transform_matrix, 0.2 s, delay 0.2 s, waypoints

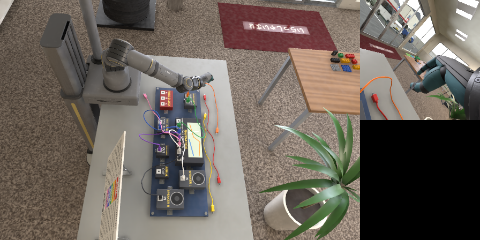R 533 -35 224, 36 32 -88, 75 47 47, 16, tips 13 19 104, 13 59 105, 6 36 63. Base. Camera 275 -852 1184, 10 51 -85, 99 -1 11
matrix: -0.560 0.746 0.360 0.533 0.825 0.468 0.316 -0.035 0.067 0.474 -0.878 0.224; gripper: 0.016; thumb: 0.013 0.019 0.104; index: 0.013 0.059 0.105; middle: 0.006 0.036 0.063
base: 0.000 0.000 0.000

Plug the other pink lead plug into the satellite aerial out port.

matrix: -0.560 0.746 0.360 0.534 0.826 0.468 0.315 -0.034 0.066 0.473 -0.878 0.223; thumb: 0.013 0.020 0.104; middle: 0.006 0.036 0.062
base: -0.029 -0.030 -0.002
